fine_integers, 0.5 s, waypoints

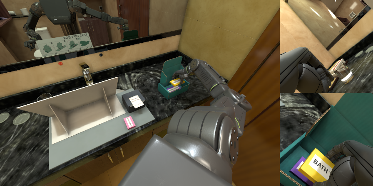R 283 -738 112, 0 1 -100, 92 -38 0, 51, tips 13 10 105, 17 73 106, 4 74 105, -10 73 103, -23 70 91. L 466 239 136, 70 3 -71, -71 -3 -70, 0, tips 18 -36 68, 15 -37 103, 5 -37 63, -8 -34 56, -19 -33 50. Base. Head -53 45. Camera 100 -67 647, 43 -56 -71, -80 -60 0
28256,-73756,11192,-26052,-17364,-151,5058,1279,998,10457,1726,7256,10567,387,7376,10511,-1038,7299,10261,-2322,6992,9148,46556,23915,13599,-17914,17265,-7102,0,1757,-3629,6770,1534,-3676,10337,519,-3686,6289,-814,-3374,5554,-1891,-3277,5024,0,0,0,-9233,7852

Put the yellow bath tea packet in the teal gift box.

30303,-75468,4192,-26177,-17311,23,3617,1298,2143,10356,1771,6317,10535,401,7269,10509,-1025,7067,10256,-2355,7013,9124,46546,23983,13594,-17932,17263,-7116,0,1814,-3741,6751,1441,-3898,10444,498,-3636,6298,-793,-3363,5558,-1873,-3283,5086,2,27,-1,-9087,7865
